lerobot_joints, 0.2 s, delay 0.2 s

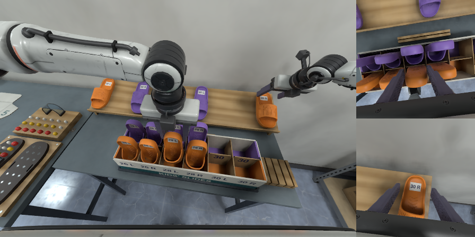R joints 106 60 -122 86 -105 44 -135, 634 -434 149, 57 -8 -82, -16 -99 0, 84. L joints 102 18 -96 113 92 -83 86, 379 15 188, 14 -2 -99, -15 -99 0, 60. Torso joints 388. Base. Head 0 50. Camera 147 0 552, 64 0 -77, 0 -100 0
{"right_j1.pos": 106.1, "right_j2.pos": 60.3, "right_j3.pos": -122.5, "right_j4.pos": 86.2, "right_j5.pos": -105.2, "right_j6.pos": 44.1, "right_j7.pos": -135.3, "right_grip.pos": 66, "left_j1.pos": 102.5, "left_j2.pos": 18.3, "left_j3.pos": -96.0, "left_j4.pos": 113.3, "left_j5.pos": 92.1, "left_j6.pos": -82.8, "left_j7.pos": 86.3, "left_grip.pos": 47, "t1.pos": 387.8, "forward.pos": 0.0, "left.pos": 0.0, "turn_left.pos": 0.0, "pan.pos": 0.1, "tilt.pos": 50.0}

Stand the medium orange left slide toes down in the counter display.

{"right_j1.pos": 106.0, "right_j2.pos": 60.3, "right_j3.pos": -122.5, "right_j4.pos": 86.1, "right_j5.pos": -105.2, "right_j6.pos": 44.1, "right_j7.pos": -135.4, "right_grip.pos": 66, "left_j1.pos": 99.5, "left_j2.pos": 18.1, "left_j3.pos": -98.4, "left_j4.pos": 113.5, "left_j5.pos": 88.3, "left_j6.pos": -80.5, "left_j7.pos": 87.2, "left_grip.pos": 51, "t1.pos": 387.8, "forward.pos": 0.0, "left.pos": 0.0, "turn_left.pos": 0.0, "pan.pos": 0.1, "tilt.pos": 50.0}
